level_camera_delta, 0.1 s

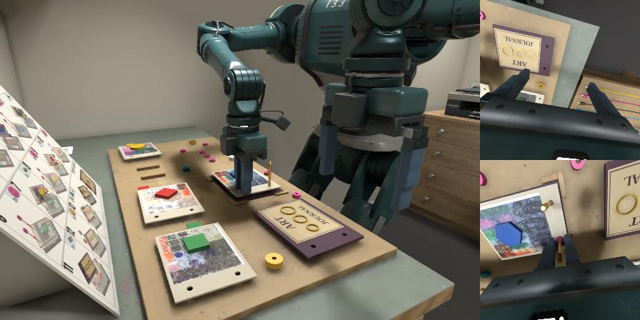R 5 256 577, -1 100 0, 45 0 -89, 17. L 156 151 357, 0 100 0, 45 0 -89, 110. Base. Camera 1097, 0 32 95, 100 1 0

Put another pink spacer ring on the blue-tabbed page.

R500501500500500499513 L500500500 B500500500
